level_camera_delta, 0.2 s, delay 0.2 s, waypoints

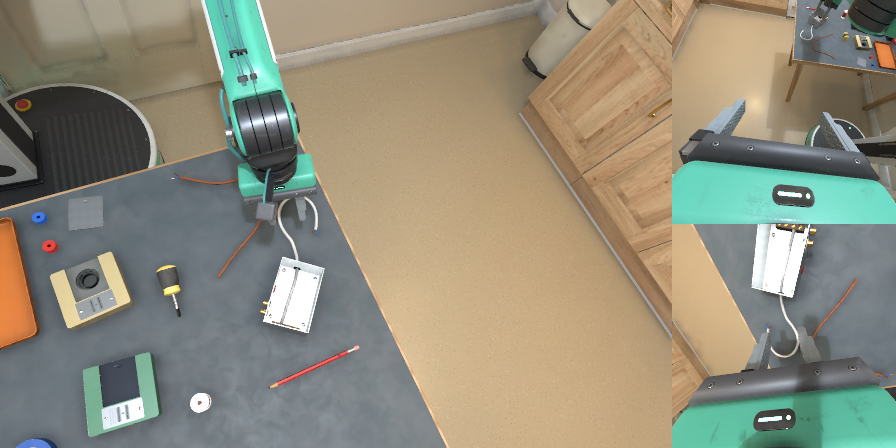R 35 649 285, 22 96 -17, -97 19 -17, 40. L -92 395 993, 30 67 -68, -92 2 -38, 110. Camera 768, 17 91 38, 98 -18 0

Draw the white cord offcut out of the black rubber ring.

R519536491486486503500 L500500500500500500500
